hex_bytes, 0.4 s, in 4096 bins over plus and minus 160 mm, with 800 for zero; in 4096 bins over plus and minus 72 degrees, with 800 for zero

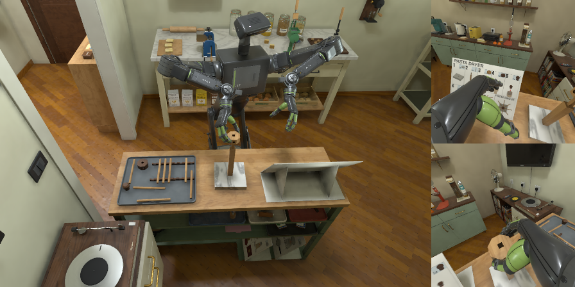R 102 859 870, 51 72 -47, -69 1 -73, 52, tips 15 12 124, 24 79 125, 6 79 126, -10 43 56, -22 42 51. L 340 858 982, -54 76 -36, -54 1 84, 96, tips 15 12 123, 21 -106 124, 4 -106 125, -13 -107 122, -28 -104 102. Base. Camera 1999, 2 72 69, 100 -2 0

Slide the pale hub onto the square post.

7A580385D8008008009C2800800800800800800800800800800800800800800800800800800800800800000800800800800800800800800800800800800800800800800800800
